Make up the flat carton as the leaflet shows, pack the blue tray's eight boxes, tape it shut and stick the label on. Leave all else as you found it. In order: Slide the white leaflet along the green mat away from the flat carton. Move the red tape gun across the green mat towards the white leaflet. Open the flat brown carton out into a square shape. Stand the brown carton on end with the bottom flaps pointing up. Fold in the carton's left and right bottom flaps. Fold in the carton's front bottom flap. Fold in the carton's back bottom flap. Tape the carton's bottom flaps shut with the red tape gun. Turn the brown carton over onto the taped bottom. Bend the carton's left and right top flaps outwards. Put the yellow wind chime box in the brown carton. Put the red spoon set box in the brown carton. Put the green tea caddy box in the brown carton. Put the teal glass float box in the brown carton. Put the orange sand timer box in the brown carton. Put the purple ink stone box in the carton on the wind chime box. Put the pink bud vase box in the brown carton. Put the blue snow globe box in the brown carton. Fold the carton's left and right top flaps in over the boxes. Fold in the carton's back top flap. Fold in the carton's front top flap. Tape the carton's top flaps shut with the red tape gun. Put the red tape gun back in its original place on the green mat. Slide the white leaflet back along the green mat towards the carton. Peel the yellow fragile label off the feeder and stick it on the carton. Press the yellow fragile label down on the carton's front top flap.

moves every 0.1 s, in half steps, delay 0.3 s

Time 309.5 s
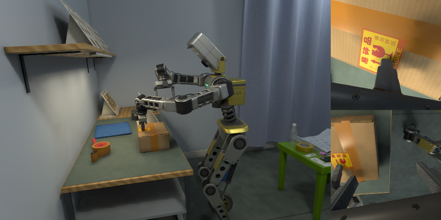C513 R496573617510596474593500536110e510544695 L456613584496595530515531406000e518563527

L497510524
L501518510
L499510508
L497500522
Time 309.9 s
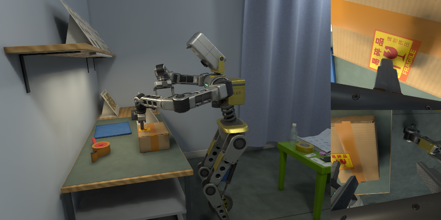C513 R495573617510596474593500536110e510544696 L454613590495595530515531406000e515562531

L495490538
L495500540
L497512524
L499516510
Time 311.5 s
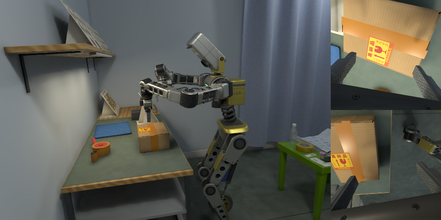C513 R495573617510596474593500536110e510544695 L469587574494595530516531406110e526552513

hold
hold
hold
hold
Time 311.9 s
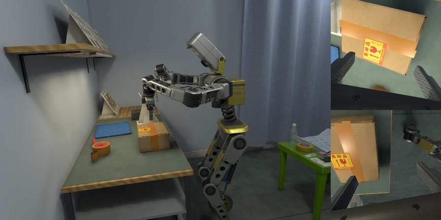C513 R495573617510596474593500536110e510544695 L470585572495595530516531406110e528551512

hold
hold
hold
hold
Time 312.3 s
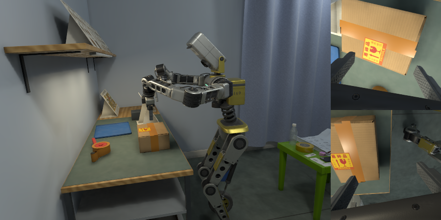C513 R495573617510596474593500536110e510544695 L470585572495595530516531406110e528551512

hold
hold
hold
hold
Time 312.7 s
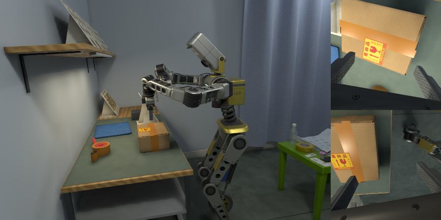C513 R495573617510596474593500536110e510544695 L470585572495595530516531406110e528551512

done
